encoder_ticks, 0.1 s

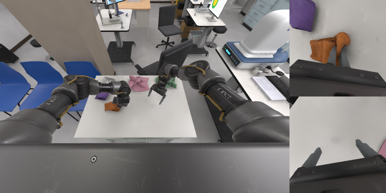R joints 75 1 -127 42 -52 45 1, 535 -84 855, -38 33 -86, 64 77 1, 108. L joints 64 14 -108 81 -81 -45 158, 506 222 823, 29 38 -88, -7 -91 -42, 11. Torso joints 871. Base. Camera 119 -1 1553, 53 0 -85, 0 -100 0
2896,2059,605,2520,1459,2562,2061,108,2781,2205,823,2966,1125,1540,3851,11,871,0,0,2048

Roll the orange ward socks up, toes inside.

2896,2057,603,2517,1459,2565,2061,108,2783,2220,830,2978,1140,1544,3843,5,871,0,0,2048
